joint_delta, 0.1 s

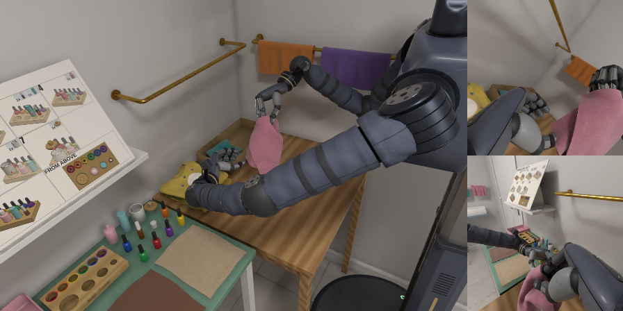R joints 23 21 -18 116 60 -76 22, 482 -37 326, -18 61 -77, 88 45 15, 0, tips 19 33 124, 21 49 125, 4 43 123, -13 47 122, -27 49 109. L joints 54 24 -84 42 -6 67 135, 555 40 209, -54 -83 -18, -81 56 -16, 38, tips 15 -20 124, 21 -73 126, 4 -73 125, -13 -74 122, -28 -76 109. Torso joints 850. Base. Camera 95 819 858, 43 -70 -58, -88 -47 -8

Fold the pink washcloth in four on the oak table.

R500500500500501500500500t502542478i497475487m501492495r500500500l500500500 L500499500499500500500499t500500500i500500500m500500500r500500500l500500500 B500500500
